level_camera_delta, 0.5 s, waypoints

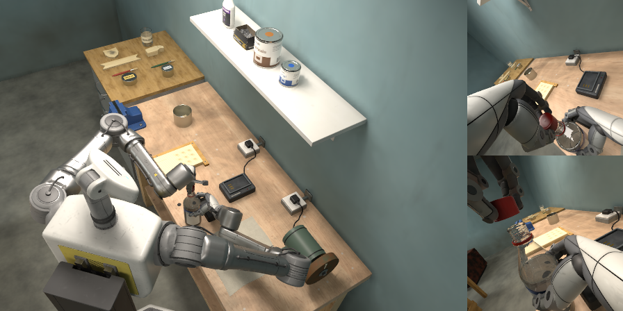R -130 1438 987, -82 57 6, 8 0 100, 59, tips 13 14 134, 26 90 135, 7 91 135, -11 89 131. L -132 1291 985, 0 100 0, 0 0 -100, 26, tips 15 -29 134, 26 -71 135, 6 -71 135, -11 -47 60. Camera 1566, 3 74 67, 100 -3 0

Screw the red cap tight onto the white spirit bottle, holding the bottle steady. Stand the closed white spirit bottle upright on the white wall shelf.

R502506499500499500486t500531493i498482498m499490498r499495499 L500508504500500500486t503459482i496524491m500521491r500500500
